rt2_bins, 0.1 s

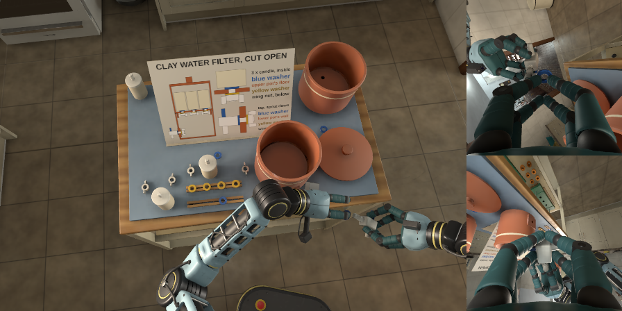R 424 -60 1052, 11 69 -72, -98 18 3, 0, tips 19 -5 130, 19 8 131, -19 18 131, -19 -18 131. L 451 26 1074, 18 -84 -52, 18 54 -82, 7, tips 19 12 130, 19 -11 130, -19 -7 130, -19 5 130. Base. Camera 244 260 1941, 31 6 -95, 19 -98 0

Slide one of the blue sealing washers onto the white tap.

0 128 128 128 128 128 128 255 128 128 128 128 128 128 128 128 128 128 128 128 128 128 128 128 128 128 255 128 128 128 128 128 128 128 128 128 128 128 128 131 130 128
